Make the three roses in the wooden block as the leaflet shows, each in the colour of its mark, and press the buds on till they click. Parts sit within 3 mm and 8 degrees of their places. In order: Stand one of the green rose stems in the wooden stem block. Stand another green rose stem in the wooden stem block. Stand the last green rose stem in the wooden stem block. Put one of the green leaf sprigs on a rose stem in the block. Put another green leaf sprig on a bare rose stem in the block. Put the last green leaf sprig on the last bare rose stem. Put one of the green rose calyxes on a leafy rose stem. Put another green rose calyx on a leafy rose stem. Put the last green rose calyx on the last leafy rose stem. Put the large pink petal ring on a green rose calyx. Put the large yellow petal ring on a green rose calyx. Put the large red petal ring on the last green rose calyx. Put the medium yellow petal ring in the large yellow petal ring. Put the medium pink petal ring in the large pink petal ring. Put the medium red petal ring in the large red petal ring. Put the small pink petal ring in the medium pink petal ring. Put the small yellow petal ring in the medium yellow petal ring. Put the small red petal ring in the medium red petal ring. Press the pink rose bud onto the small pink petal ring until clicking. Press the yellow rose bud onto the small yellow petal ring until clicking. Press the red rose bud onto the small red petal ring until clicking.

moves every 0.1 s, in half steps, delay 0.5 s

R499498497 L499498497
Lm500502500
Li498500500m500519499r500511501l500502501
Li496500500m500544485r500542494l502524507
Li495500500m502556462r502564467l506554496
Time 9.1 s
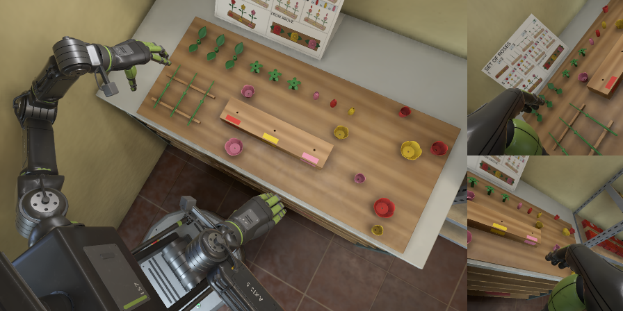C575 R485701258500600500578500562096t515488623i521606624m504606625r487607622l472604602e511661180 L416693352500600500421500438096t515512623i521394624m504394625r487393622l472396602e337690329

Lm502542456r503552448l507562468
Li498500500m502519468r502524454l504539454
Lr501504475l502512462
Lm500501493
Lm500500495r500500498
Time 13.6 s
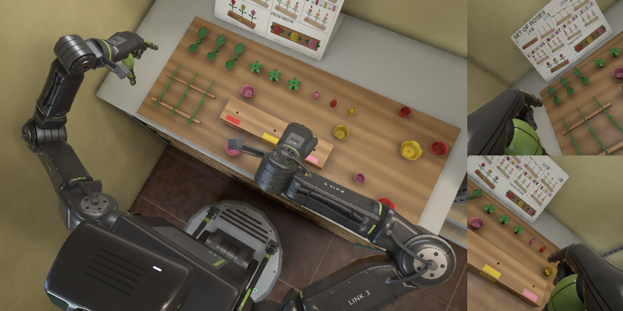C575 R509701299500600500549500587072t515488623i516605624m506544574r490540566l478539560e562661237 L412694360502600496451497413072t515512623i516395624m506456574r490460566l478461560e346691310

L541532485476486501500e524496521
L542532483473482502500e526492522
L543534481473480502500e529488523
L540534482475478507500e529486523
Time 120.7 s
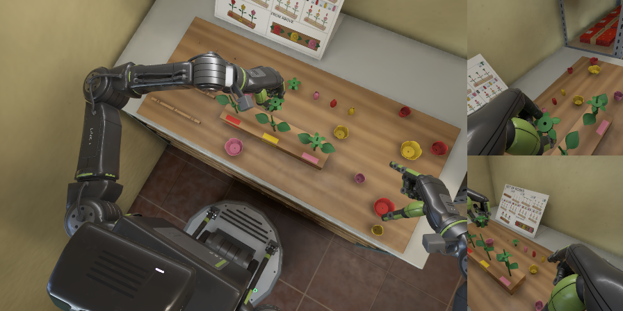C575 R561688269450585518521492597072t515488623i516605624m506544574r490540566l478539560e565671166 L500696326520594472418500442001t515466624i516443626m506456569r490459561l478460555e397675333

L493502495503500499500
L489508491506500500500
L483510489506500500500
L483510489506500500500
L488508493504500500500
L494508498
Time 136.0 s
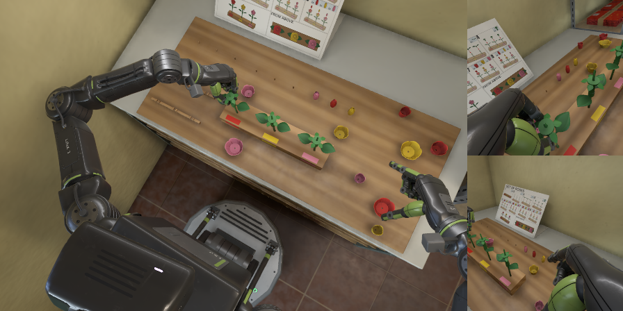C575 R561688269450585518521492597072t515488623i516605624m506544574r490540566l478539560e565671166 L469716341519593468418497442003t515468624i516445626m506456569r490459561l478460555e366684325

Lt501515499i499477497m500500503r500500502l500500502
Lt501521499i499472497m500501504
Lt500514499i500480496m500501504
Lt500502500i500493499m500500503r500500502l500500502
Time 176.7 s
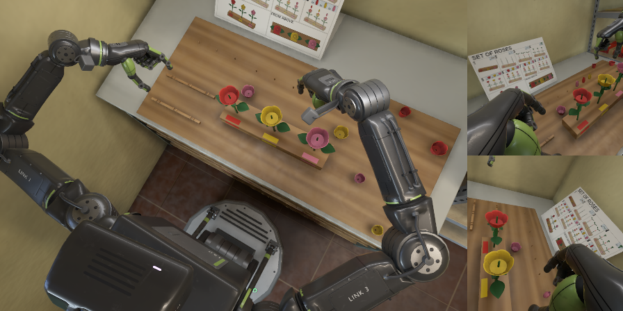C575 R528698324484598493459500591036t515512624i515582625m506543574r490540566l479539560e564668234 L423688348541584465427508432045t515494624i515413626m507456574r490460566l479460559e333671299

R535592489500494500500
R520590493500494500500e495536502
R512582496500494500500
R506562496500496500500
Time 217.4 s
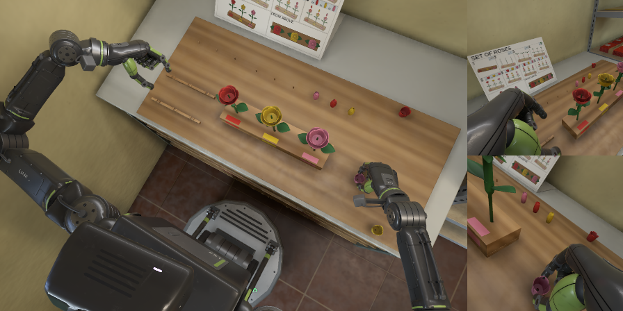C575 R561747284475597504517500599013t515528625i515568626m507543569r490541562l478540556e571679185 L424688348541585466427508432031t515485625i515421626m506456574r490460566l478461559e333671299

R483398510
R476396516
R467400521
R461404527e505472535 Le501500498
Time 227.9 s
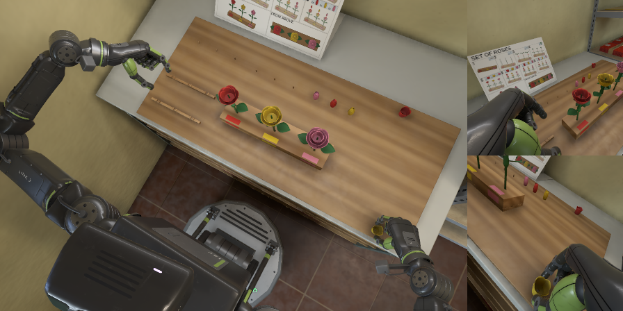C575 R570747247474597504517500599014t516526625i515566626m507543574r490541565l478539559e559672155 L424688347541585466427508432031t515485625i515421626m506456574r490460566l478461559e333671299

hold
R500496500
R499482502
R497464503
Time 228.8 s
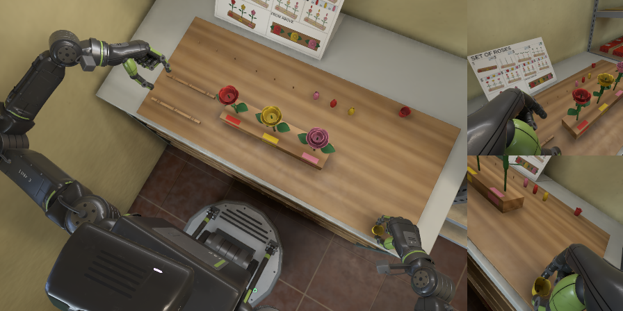C575 R570743247475597504517500599014t516526624i515565626m507544569r490541562l479540556e558672154 L424688347541585466427508432031t515485625i515421626m506456574r490460566l478461559e333671299

R449426555
R445432559
R443438563
R441444564
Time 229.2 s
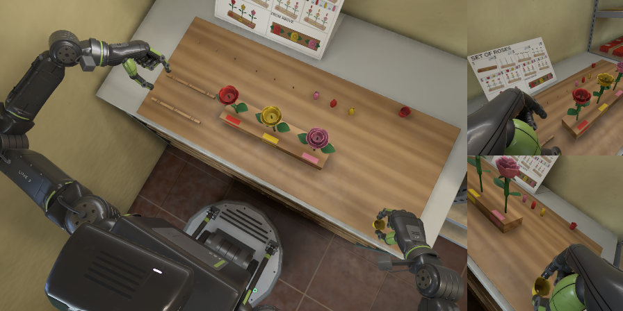C575 R564724253475597504517500599014t515526624i515565626m507544569r490541562l479540556e558671154 L424688347541585466427508432031t515485625i515421626m506456574r490460566l478461559e333671299

R438448565e530486580 Le498500499
R437452569
R436456571502500501500
R434462570
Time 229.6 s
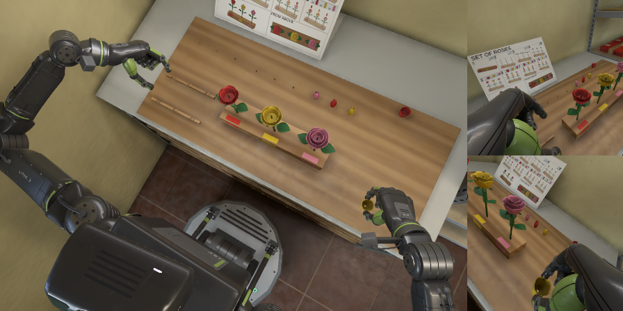C575 R552709266475597504517500599014t515526624i515565626m507544569r490541562l479540556e565671165 L424688347541585466427508432031t515485625i515421626m506456574r490460566l478461559e333671299

R434464570
R433468572
R431470571e492470603
R431474571e484470602
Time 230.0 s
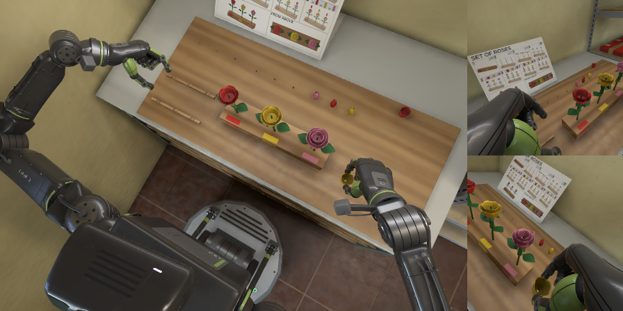C575 R538699282475597504517500599014t515526624i515565626m507544569r490541562l479540556e571668184 L424688347541585466427508432031t515485625i515421626m506456574r490460566l478461559e333671299

R431480573e475472602
R431486573
R431492571
R437506567
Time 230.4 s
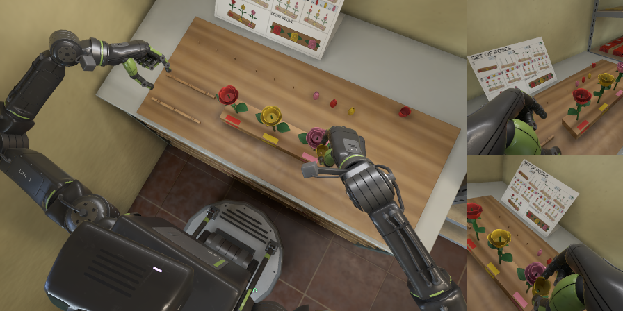C575 R522691300474597504517500599014t515526624i515565626m507544569r490541562l479540556e571662207 L424688348541585466427508432031t515485625i515421626m506456574r490460566l478461559e333671299

R446518556
R466526534
R486528514
R497518503
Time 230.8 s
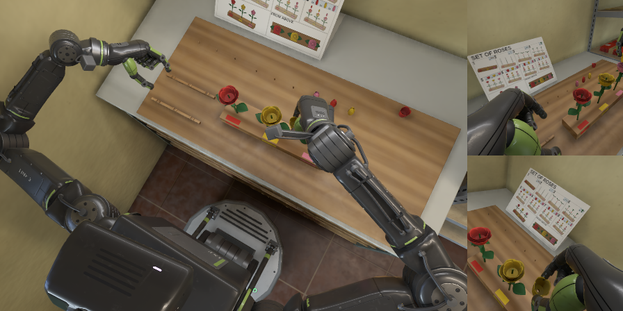C575 R506689317474597504517500599014t515526624i515565626m507544569r490541562l479540556e565657230 L423688348541585465427508432031t515485625i515421626m506456574r490460566l478461559e333671299

hold
hold
hold
hold
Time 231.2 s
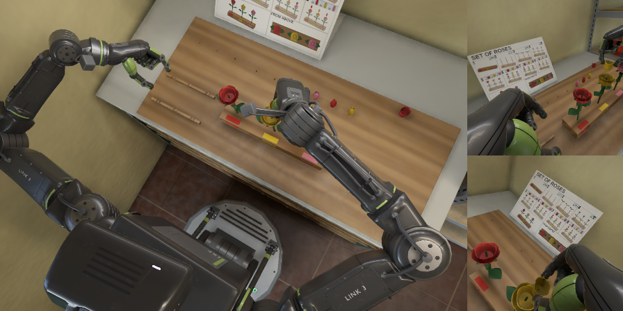C575 R500695324474597504517500599014t515526624i515565626m507544569r490541562l479540556e559659240 L423688348541584465427508432031t515485625i515421626m506456574r490460566l478461559e333671299

hold
hold
hold
R502498496
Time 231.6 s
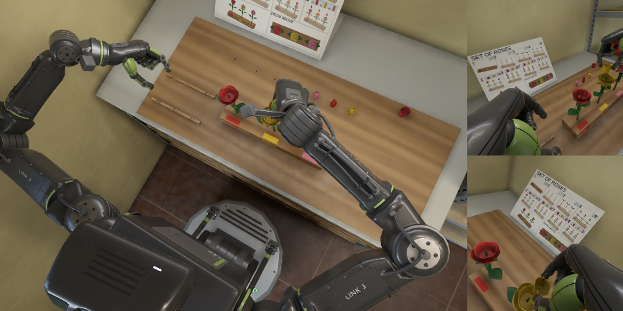C575 R500695324474597505517500599014t515526624i515565626m507544569r490541562l479540556e559660240 L423688348541584466427508432031t515485625i515421626m506456574r490460566l478461559e333671299

R502498494
R503498493
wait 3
R495502496
R490508492t499503499r500500499
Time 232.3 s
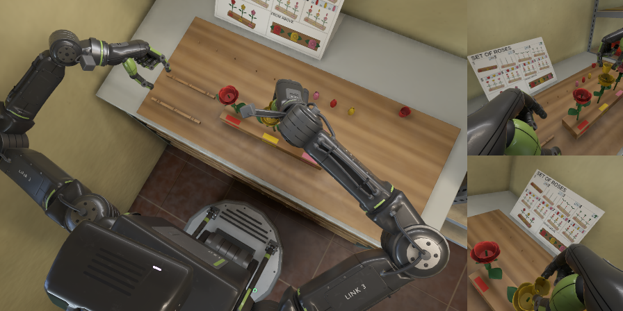C575 R500695324474597505517500599014t515526624i515565626m507544569r490541562l479540556e560660240 L423688348541584465427508432031t515485625i515421626m506456574r490460566l478461559e333671299

R489510489e497494503
R491510490e497496503
R494508493500500500500
R497510497
R501508498
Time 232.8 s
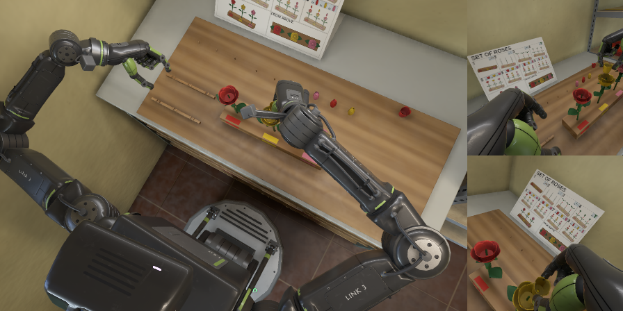C575 R499696324474597505517500599014t515526624i515565626m507544569r490541562l479540556e560660240 L423688348541584466427508432031t515485625i515421626m506456574r490460566l478461559e333671299

R502508496
R502510496
R502510496
hold
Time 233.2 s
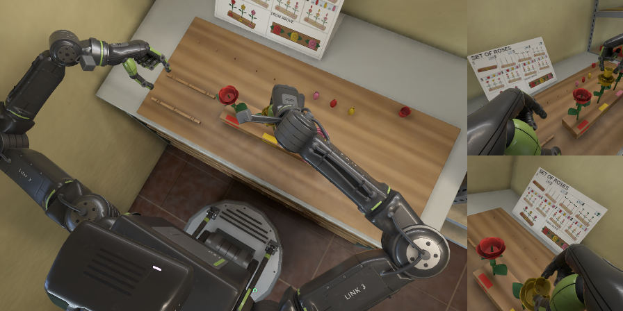C575 R497699322474597505517500599014t514526624i515565626m507544569r490541562l479540556e560660240 L423688348541584465427508432031t515485625i515421626m506456574r490460566l478461559e333671299

hold
hold
R503502499
R503506499t500502500
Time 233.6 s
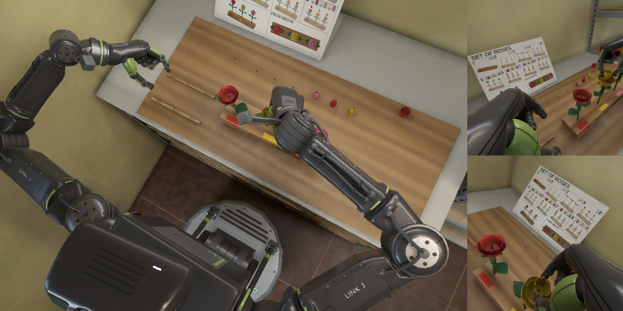C575 R498702322474597504517500599014t514526624i515565626m507544569r490541562l479540556e560662240 L423688348541584466427508432031t515485625i515421626m506456574r490460566l478461559e333671299

R503504497t500501500i500499500
R502500496t500499500i500501500
Rt500497500i500504500
Rt500496500i500505500
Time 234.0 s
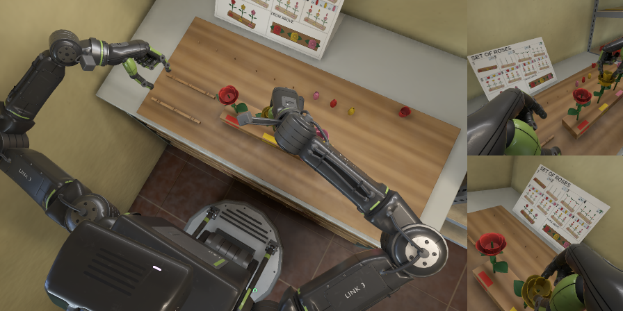C575 R498702322474597504517500599014t514526624i515565626m507544569r490541562l479540556e560662240 L423688348541584466427508432031t515485625i515421626m506456574r490460566l478461559e333671299

Rt500496500
Rt500499500i500503500
Rt500501500
hold
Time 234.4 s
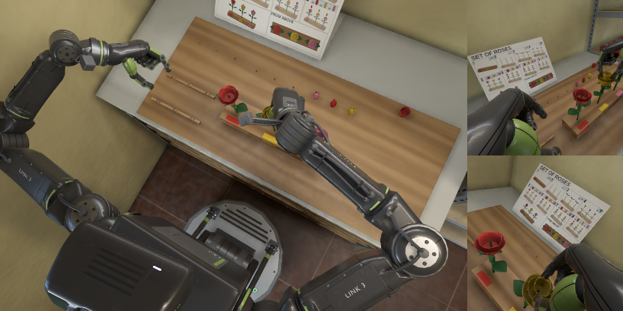C575 R498703322474597505517500599015t514525624i515566626m507544569r490541562l479540556e560662240 L423688348541584466427508432031t515485625i515421626m506456574r490460566l478461559e333671299

hold
hold
Rt500499500i500501500m500500502r500500502l500500502
Rm500500504
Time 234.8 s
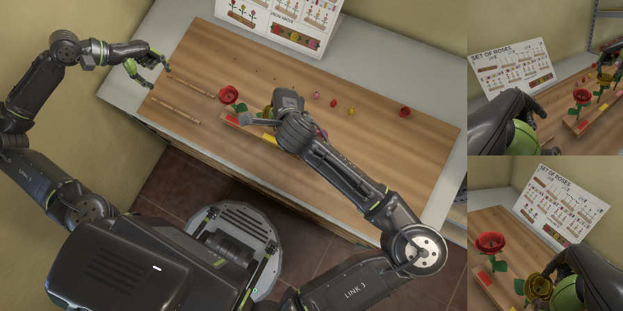C575 R498703322474597504517500599021t514521624i515571626m507543569r490541562l479540556e560662240 L423688348541584466427508432031t515485625i515421626m506456574r490460566l478461559e333671299

R505490498500502500500t501496500i500503500
R512476498r500500502l500500502
R532470500500506500500m500500501
R561478504500510500500r500500502
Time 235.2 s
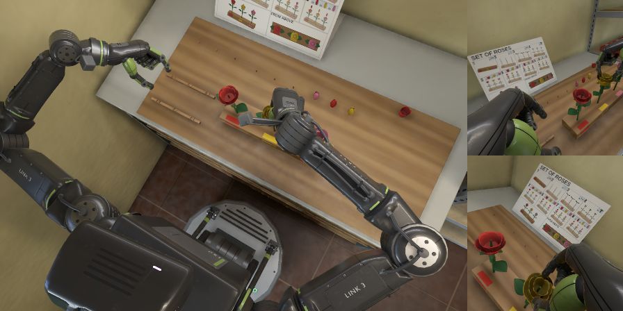C575 R498703322474597504517500599020t514523624i515572626m507543570r491540562l479540556e560662240 L423688348541584466427508432031t515485625i515421626m506456574r490460566l478461559e333671299

R584494507500512500500m500500501
R598510509500514500500e518508466
R604520511502514501500e519512465
R604524511502514501500
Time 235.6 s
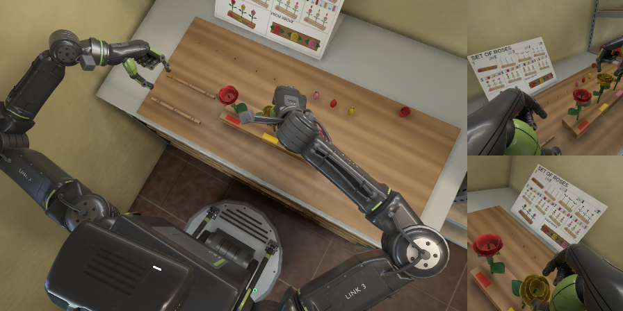C575 R503699323475597505520500598025t515519624i515575626m507543573r491540565l478540559e561661239 L423688348541584465427508432031t515485625i515421626m506456574r490460566l478461559e333671299

R602530510500516500500
R600534509501516498500
R600536509501516498500
R601538508500516500500
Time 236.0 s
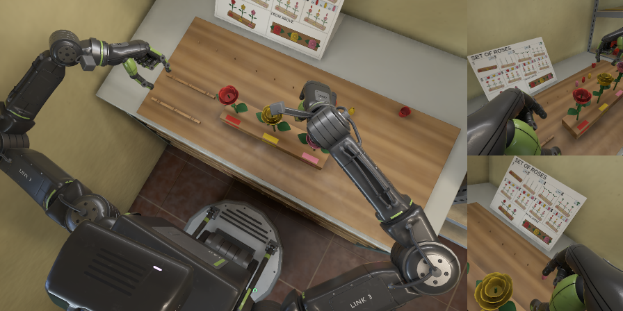C575 R525701326475596508530500595025t515519624i515575626m507543574r491540566l478540559e565663231 L424688348541585466427508432031t515485625i515421626m506456574r490460566l478461559e333671299

R598538509500514500500e502516494
R598538510503514499500e501512498
R598540509503516499500
R596544508500516500500
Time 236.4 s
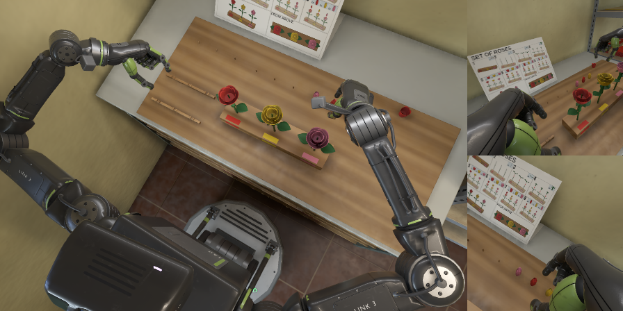C575 R544708328476597510540500592025t515519624i515575626m507543574r491540566l478540559e567668226 L423688348541584466427508432031t515485625i515421626m506456574r490460566l478461559e333671299

R596546510500516500500
R593546511501516498500
R589548509501516498500
R581552508501514498500
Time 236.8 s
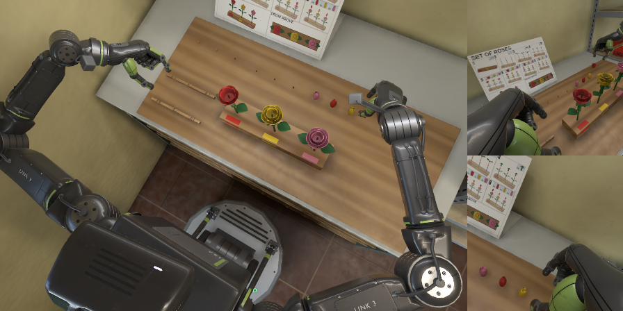C575 R566718331477597513550500587025t515519624i515575626m507543574r491540566l478540559e567672226 L423688348541584466427508432031t515485625i515421626m506456574r490460566l478461559e333671299

R560550506501510498500
R529542503503506499500
R508526501
R501510498
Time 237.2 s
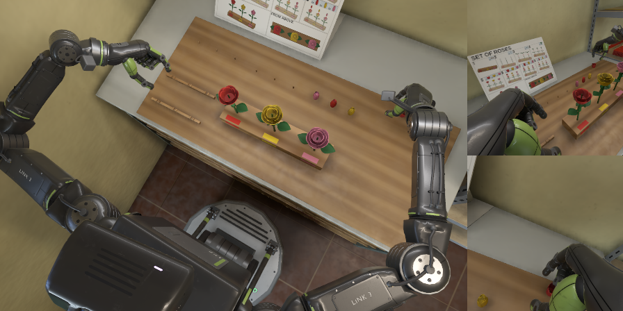C575 R590730333479597515561501579025t515519624i515575626m507543574r491540566l478540559e565678232 L424688348541585466427508432031t515485625i515421626m506456574r490460566l478461559e333671299

hold
R499498497
hold
hold
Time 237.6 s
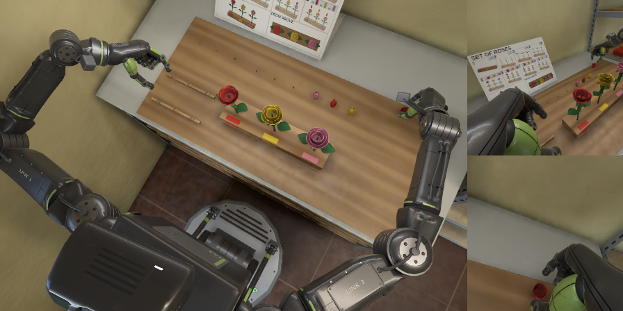C575 R596738334480597517564500577025t515519624i515575626m507543574r491540566l478540559e562683237 L424688348541585466427508432031t515485625i515421626m506456574r490460566l478461559e333671299

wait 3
R504508500
R511518500
R512526498
R510528498
R505526498
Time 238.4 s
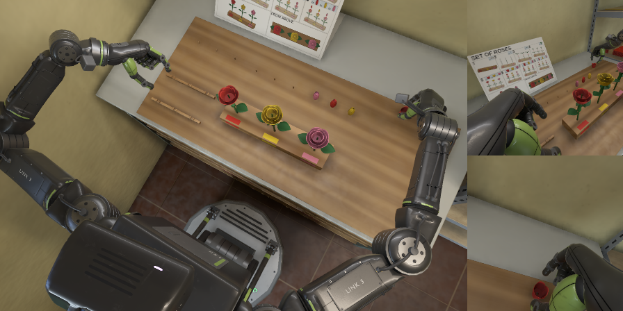C575 R596739334480597517564500577025t515519624i515575626m507543574r491540566l478540559e562683237 L424688348541584466427508432031t515485625i515421626m506456574r490460566l478461559e333671299

R501520498
R500510496
hold
R499498497498500499500
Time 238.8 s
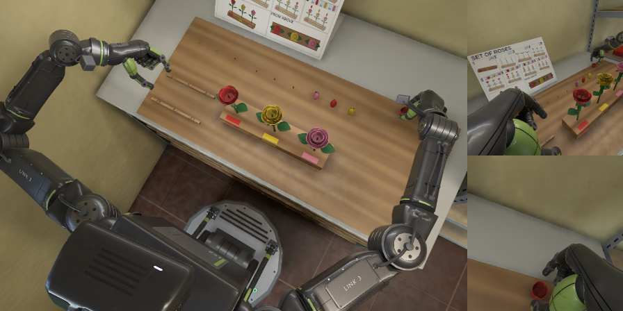C575 R598743335480597517564500577025t515519624i515575626m507543574r491540566l478540559e559687240 L424688348541585466427508432031t515485625i515421626m506456574r490460566l478461559e333671299

Rt500504501i500494500
hold
Rt500504500i500494500
Rt500505500i500494500
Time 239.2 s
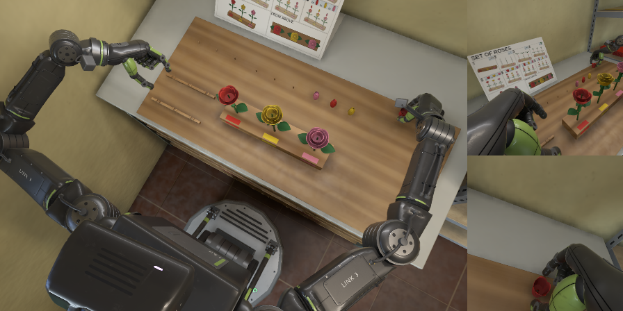C575 R598747334480597517564500577025t515519624i515575626m507543574r491540566l478540559e559688240 L424688348541584466427508432031t515485625i515421626m506456574r490460566l478461559e333671299

Rt500505500i500494500
Ri500494500
Rt500502499i500497499
Rt500504499i501496499m500500498r500500498l501500499
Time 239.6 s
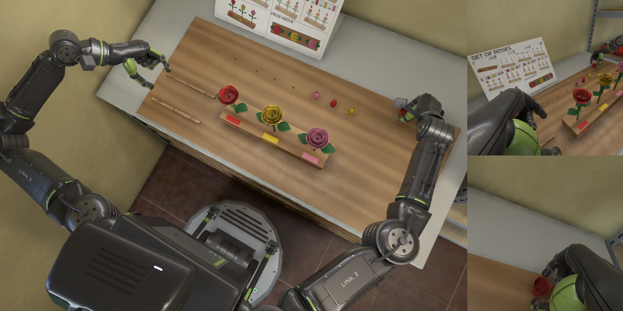C575 R598747335480597516564500577020t515522625i515570626m507543574r491540566l478540559e558688241 L424688348541584466427508432031t515485625i515421626m506456574r490460566l478461559e333671299

Rm500500497r499500497l501500498
Rt500506499i501494499
Ri500494499m500500497r500500498l500500498
hold
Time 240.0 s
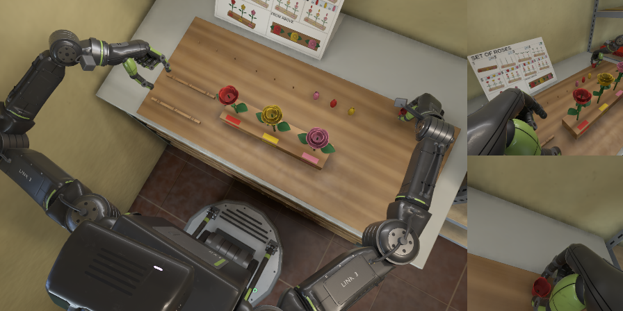C575 R598747335480597516564500577015t515524625i515566626m507543574r491540566l478540559e558688241 L424688348541584466427508432031t515485625i515421626m506456574r490460566l478461559e333671299

hold
R494482498
R484466498502498501500e515478485
R460452498500496500500
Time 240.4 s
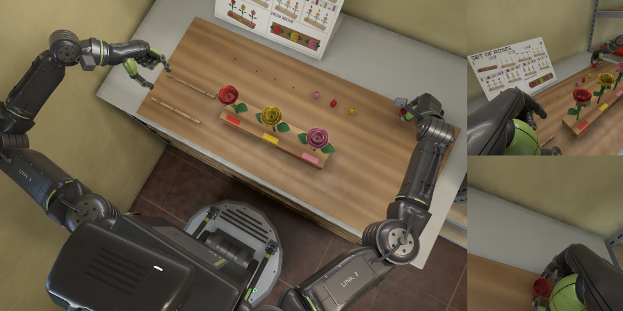C575 R598747335480597516564500577015t515525625i516565626m507543571r490540563l479540557e558688241 L424688348541584466427508432031t515485625i515421626m506456574r490460566l478461559e333671299

R431446499500492500500
R415444501500490500500
R410446502499492502500
R409450501499492502500
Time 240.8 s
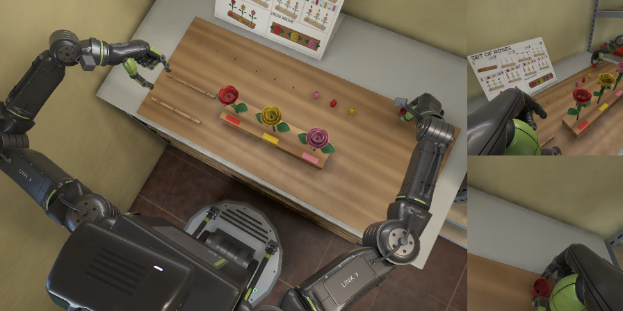C575 R597745335480597516564500577014t515525625i515565626m507544570r490540562l479540556e560686239 L424688348541584465427508432031t515485625i515421626m506456574r490460566l478461559e333671299

R409452501500490500500e505468493
R408450503500490500500
R408452503499490502500
R406454502499490502500
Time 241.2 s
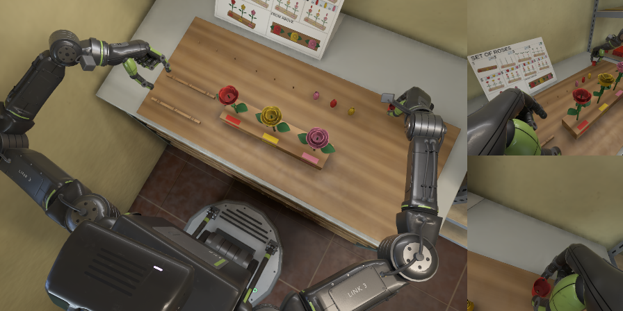C575 R582734335480597515559500581014t515525625i515565626m507544570r490540562l479540556e565679232 L424688347541584466427508432031t515485625i515421626m506456574r490460566l478461559e333671299

R406454502499490502500
R408454503500490500500
R406456502500490500500e485472526
R406456502499490502500
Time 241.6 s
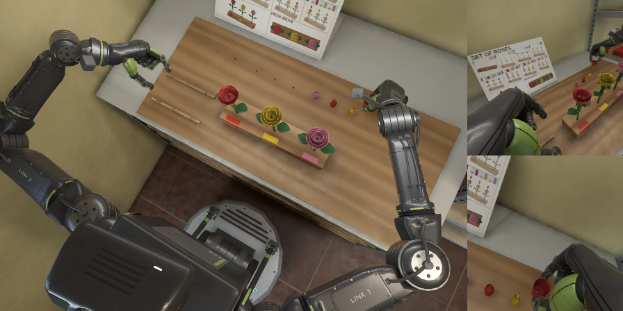C575 R561723336479597514554499584014t515525625i515565626m507544570r490540562l479540556e565673232 L424688348541584465427508432031t515485625i515421626m506456574r490460566l478461559e333671299

R404456501499490502500
R404456501500490500500
R406460502500490500500
R406460502500490500500
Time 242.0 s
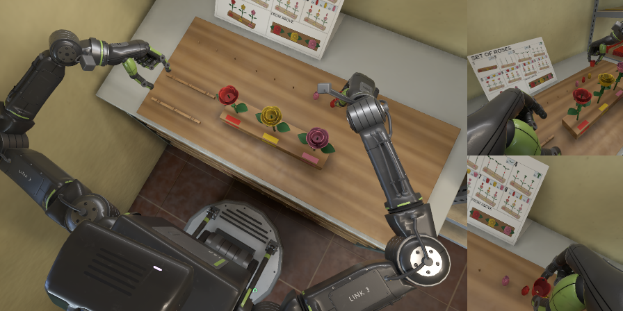C575 R540713337478597512547500588014t515525625i515565626m507544570r490540562l479540556e563668236 L423688348541584465427508432031t515485625i515421626m506456574r490460566l478461559e333671299

R404462501500490500500e463470541
R402464500499490502500e458470543
R404464501499490502500e454472543
R403468503502490501500
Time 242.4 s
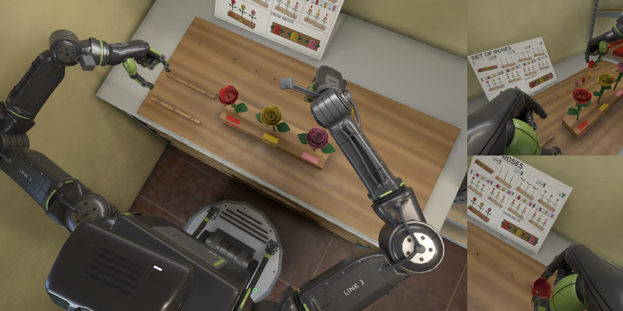C575 R516703339476597510540500592014t515525625i515565626m507544570r490540562l479540556e557663244 L423688348541584465427508432031t515485625i515421626m506456574r490460566l478461559e333672299

R402472502502492501500
R409484501500492500500
R422496500500492500500
R448510500
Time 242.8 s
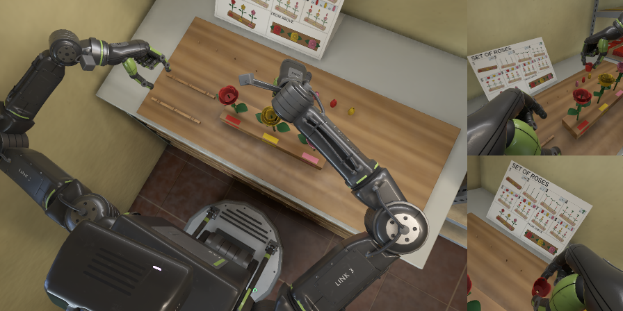C575 R495695339475597508533501594014t515525625i515565626m507544570r490540562l479540556e549657253 L423688348541584465427508432031t515485625i515421626m506456574r490460566l478461559e333671299

R473520497502498501500
R493516497
hold
hold
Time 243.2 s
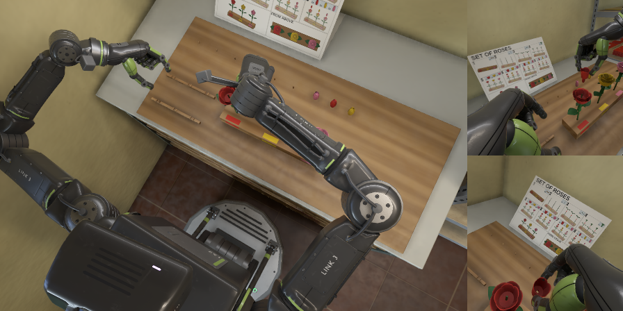C575 R476692340475597507527500596014t515525625i515565626m507544570r490540562l479540556e538654262 L423688348541584465427508432031t515485625i515421626m506456574r490460566l478461559e333671299

R499498497
hold
hold
hold
